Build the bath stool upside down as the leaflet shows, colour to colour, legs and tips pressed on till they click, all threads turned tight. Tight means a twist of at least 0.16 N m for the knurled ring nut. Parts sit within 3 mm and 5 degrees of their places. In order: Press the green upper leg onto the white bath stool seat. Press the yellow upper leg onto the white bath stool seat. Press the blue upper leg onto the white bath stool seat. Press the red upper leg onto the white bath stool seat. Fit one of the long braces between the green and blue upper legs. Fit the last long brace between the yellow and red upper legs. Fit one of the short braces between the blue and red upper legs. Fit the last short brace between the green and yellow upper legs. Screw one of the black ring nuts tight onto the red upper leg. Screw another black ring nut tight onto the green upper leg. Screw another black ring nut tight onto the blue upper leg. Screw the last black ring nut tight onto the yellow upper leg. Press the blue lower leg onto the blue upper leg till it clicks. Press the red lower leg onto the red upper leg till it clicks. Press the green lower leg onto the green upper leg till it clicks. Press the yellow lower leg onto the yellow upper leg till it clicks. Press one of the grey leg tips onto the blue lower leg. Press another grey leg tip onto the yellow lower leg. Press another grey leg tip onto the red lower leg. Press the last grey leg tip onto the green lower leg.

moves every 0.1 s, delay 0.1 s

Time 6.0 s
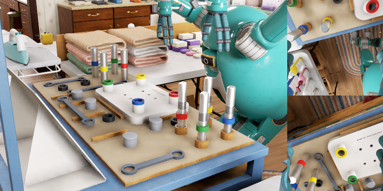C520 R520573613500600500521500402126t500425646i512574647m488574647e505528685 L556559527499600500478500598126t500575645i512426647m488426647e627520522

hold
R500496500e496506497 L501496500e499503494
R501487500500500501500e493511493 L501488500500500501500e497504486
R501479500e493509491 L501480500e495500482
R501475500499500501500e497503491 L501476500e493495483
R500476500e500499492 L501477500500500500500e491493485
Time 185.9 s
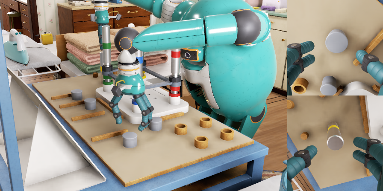C520 R456585628501600495528495404055t500463646i512535646m488536646e470532704 L491607487501600499413501549064t500541646i512461647m488460647e565541484

R500533500 L497529498
R499536499 L499526499
R500533499 L500516500
R500526500
R501514500
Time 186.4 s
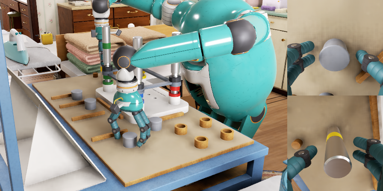C520 R456603628501600495528495404055t500463646i512535646m488536646e468537704 L490619486501600499413501549064t500541646i512461647m488460647e563547484

R501505500
hold
hold
R499501500t500504500i500496500m500496500 L500501500t500496500i500504500m500504500
Rt500512500i500488500m500488500 Lt500488500i500512500m500512500
R499501500t500512500m500488500 Lt500488500i500512500m500512500
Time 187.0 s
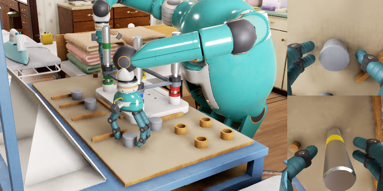C520 R456605628501600495528495404052t500465646i512534646m488534647e468537704 L490619486501600499413501549060t500539646i512462647m488462647e563547484

Rt500512500i500488500m500488500 Lt500487500i500512500m500512500
Rt500511500i500489500m500489500 Lt500495499i500503499m500503499
R500497500t500510497i500493498m500493498e501495499 L500498500t500482494i500513496m500514496
R500485500t500523489i500483493m500482493 L500485499t500499500i500505500m500506500
R500470500t500535479i500472487m500473487 L499468499t500493498i500505499m500505499
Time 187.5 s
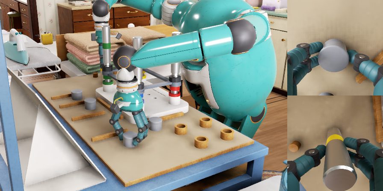C520 R456604628501600495528495404023t500480645i512521646m488519646e468537704 L490618486501600499413501549034t500525645i512475646m488475646e563547484

R502455499t500536478i500470486m500472487 L500453500t500477491i500516495m500517495
R505445497t500536478i500469486m500471486 L500443501t500462480i500527489m500527488
R511443494t500535479 L500440503t500461478i500530487m500530487
R516445491 L500440507t500461479i500531487m500531487
R523447486 L501440514t500462479m500532486e497473508
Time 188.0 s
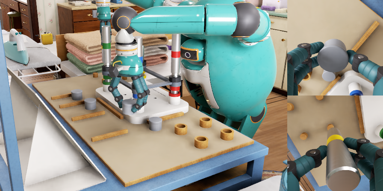C520 R460577626501600495528494404020t500482644i512520646m488519646e470530703 L490590487501600499413501549031t500523644i512476646m488475646e565536485

R530452482e494480477 L502442520e497472510
R537458478 L502445527
R543463475500501500500 L503446534501500500500
R548472472 L504451541
R548479472 L504457546e493477515
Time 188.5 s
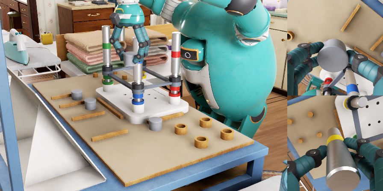C520 R482552613501600495527495404020t500482644i512520646m488519646e466518685 L492557504501600499413501549031t500523644i512476646m488476646e562520492

R542487475 L505462553e494469520
R532496481 L506467556e495472520
R518510490 L505475551e492480518
R507520496 L503485541
R501516499 L502501526
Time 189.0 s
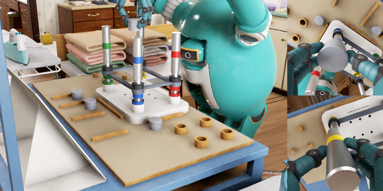C520 R497553605501600495527495404020t500482644i512520646m488519646e465513673 L495542531501600499413502549031t500523644i512476646m488476646e558508502

L501514512501501500500
L501513502
hold
hold
hold
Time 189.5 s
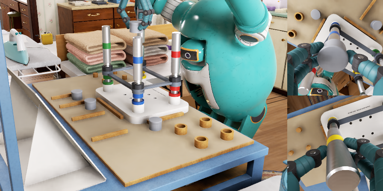C520 R497554605501600495527495404020t500482644i512520646m488519646e464514673 L495546534501600499413501550031t500523644i512476646m488476646e558509501

R500506500499501499500 Lt500463480
R500512500498501498500i500468485
R499516500e498506507
R499517500499500499500e498506505
R500523500e497508502
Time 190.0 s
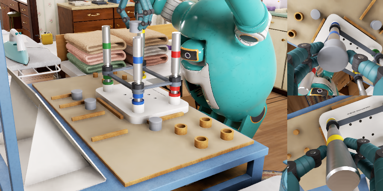C520 R497560605503600493526492404020t500482644i512520646m488519646e464516675 L495546534501600500413501550031t500523644i512476646m488476646e558509501

R500527500e496509502
R500523500
R500518500
R501515500
R501516501
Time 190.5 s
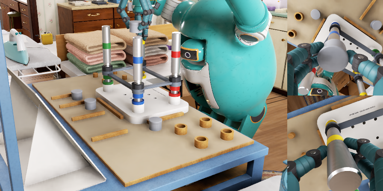C520 R497571604503600492526491404020t500483643i512521646m488519645e462520676 L496546534501600499413501550031t500523644i512476646m488476646e558509501

R500516501i500469486
R500514501
R500505501
R500497501
R500496500
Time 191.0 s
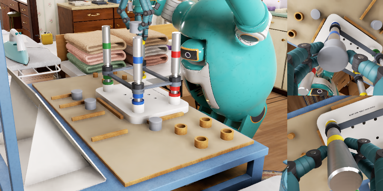C520 R497570605504600492526491404020t500483643i512521645m488519645e462521676 L495546534501600500413501550031t500523644i512476646m488476646e558509501

hold
hold
hold
R500498500t500528486i500476491m500478491 L502506502498500499500
R500499500t500510497i500492498m500492498 L503511504497500497500
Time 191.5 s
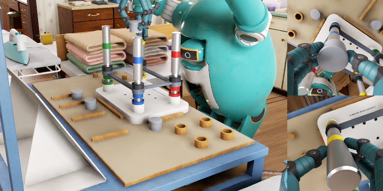C520 R497570605504600492526492404020t500482643i512521646m488519645e462520675 L495546534501600499413501549031t500523644i512476646m488476646e558509501

Rt500499500i500501500m500501500 L503513504
Rt500498500i500502500m500502500 L501513502
Rt500497500i500503500m500503500 L500513500
R500498500t500497500i500503500m500503500 L500514500
R500485501t500486500i500512500m500513500 L500514500
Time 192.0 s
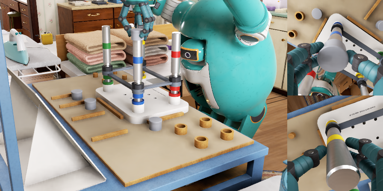C520 R497570604503600492526492404028t500478644i512524646m488523646e462520675 L496553535504600497413505549031t500523644i512476646m488475646e557511500

R500469500t500481501i500515500m500517500 L500517500
R499454499i500513500 L500517500t500464481i500532486
R496449498500502500500e509481496 L500520500t500463479i500531487m500531487
R484459493501508500500e508483494 L499516500
R469475487502514500500 L499514500
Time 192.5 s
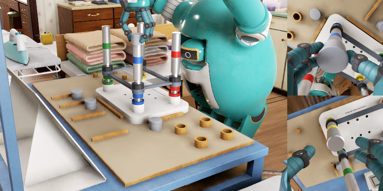C520 R494548604503600492521492403062t500460645i512539646m488539646e466512674 L496556535503600497413504549030t500522643i512475645m488475645e557513499

R454490480502521500500 L500506499
R442499476502527500500 L500498499
R438503474502529500500 L500497500
R439505474502529500500e496503478
R443511476502528501500e497502476
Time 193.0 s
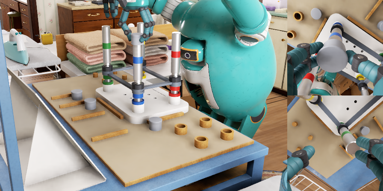C520 R468546593502600495479496402063t500459645i512540646m488539646e464514666 L496556535504600497413505549030t500522643i512475646m488475646e557513499

R446519478501527502500e496506477
R451529480501524502500
R459537483501519501500
R468544486500515501500
R477547490500511501500
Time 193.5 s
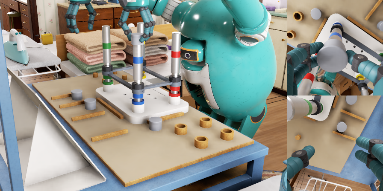C520 R442560582500600498439499420063t500459645i512540646m488539646e461519654 L496556535504600497413505549030t500522643i512475646m488475646e557513499

R485548494500508501500e493519497
R490549496500505501500e494517499
R495548498
R499548499500501500500
R500547500
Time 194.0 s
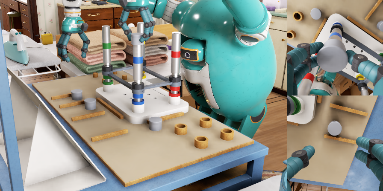C520 R435589579499600499431498428063t500459645i512540646m488539646e457532651 L496556535504600497413505549031t500522643i512475646m488475646e557512499

R500546500
R501540500499500500500
R501533500e497514500
R500519500e499505499
Re500501500
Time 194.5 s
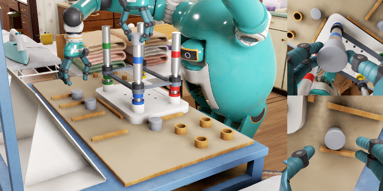C520 R435607579498600499431498428063t500459645i512540646m488539646e455540652 L496556535504600497413505549030t500522643i512475646m488475646e557512499

hold
hold
R499513502 L500499500t500471486i500524491m500525491
R498526503 Lt500490497i500509498m500509498
R499531503 Lt500501500i500499500m500499500
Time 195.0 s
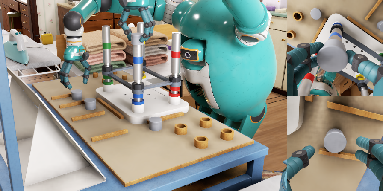C520 R435612579499600499431498428063t500459645i512540646m488539646e454541652 L496556535504600497413505549031t500523644i512475646m488475646e557512499

R500528501 Lt500502500i500498500m500498500
R500517500 L500500500t500502500i500497500m500497500
L500498500t500503500i500497500m500496500
L500487500t500514501i500488500m500488500
L500476499500499500500t500514501
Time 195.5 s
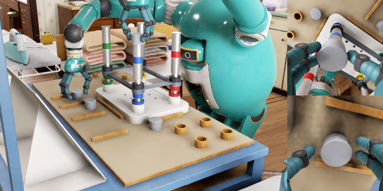C520 R435621580498600499431498428063t500459645i512540646m488539646e454547651 L496555535504600497413505549040t500527644i512471646m488470646e557512499

L502470497500495500500t500511501e504487507
L505471493501490501500e509487504
L513480481502486502500t500502500e519494493
L521494469503483502500e530502482
L525514462503480501500t500501500e537511475
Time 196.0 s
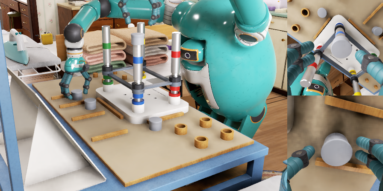C520 R434621580498600499431498428063t500459645i512540646m488539646e454548652 L502542527501600501405501531063t500540645i512461646m488460646e565508498

L525529462503478501500e539516474
L520540472504479501500
L513545482504480501500
L507547490503483501500
R500500500 L503546495502485501500
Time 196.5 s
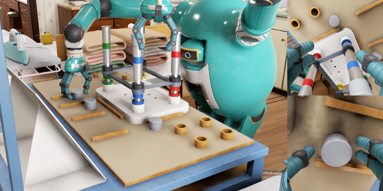C520 R435621580498600499431498428063t500459645i512540646m488539646e454547652 L511563514497600508400498493064t500541645i512460646m488460646e582518487

L501546498503485500500
L501545499503486500500e504511495
L501546500503486500500
L500545500503486500500
L500546500503486500500
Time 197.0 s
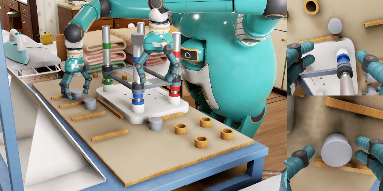C520 R435621580498600499431498428063t500459645i512540646m488539646e454547652 L511585514495599512405499469064t500541645i512460646m488460646e585524484

L500543500503487500500
L501539500503488500500
L501531499502490500500
L501518500
L500506500
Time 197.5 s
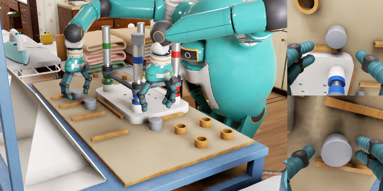C520 R435621580498600499431498428063t500459645i512540646m488539646e454547652 L511606514493598516414502449064t500541645i512460646m488460646e584532481

L500500500500500500500
hold
Rt500504500i500496500m500496500 L500502500
R500501499t500512500i500488500m500488500 L499512500e497501501
R499501499t500512500 L499524500e493504500
R499501499t500512500i500488500m500488500 L499528500
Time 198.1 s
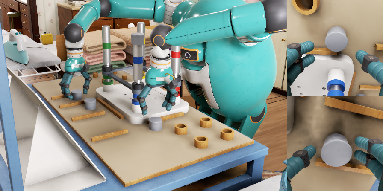C520 R435621580498600499431498428050t500466645i512533646m488533646e454548651 L511610514493598516414502449064t500541645i512460646m488460646e583533481

Rt500501500i500499500m500500501 L499526499
Rt500511497i500492498m500492498 L499515499
R500497500t500525490i500481494m500481494 L500505500
R500486500t500538481i500470488m500470488
R500471500t500537480i500468487m500470488e502483502
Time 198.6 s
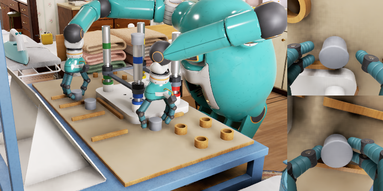C520 R434620580498600499431498428032t500476644i512526646m488525646e454547651 L510619513492598516414502449064t500541645i512460646m488460646e581536481

R500457500i500468487m500470488e503476502
R500449501e504474502
R499445501
R499444500
R500444500
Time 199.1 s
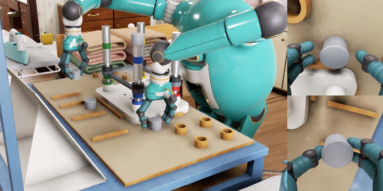C520 R434595580498600498431498428031t500477644i512526646m488524646e456533652 L510619513492598516414502449064t500541645i512460646m488460646e581536481

R500444500
R500444500e509473493
R503444500501500500500
R510445503
R518449507
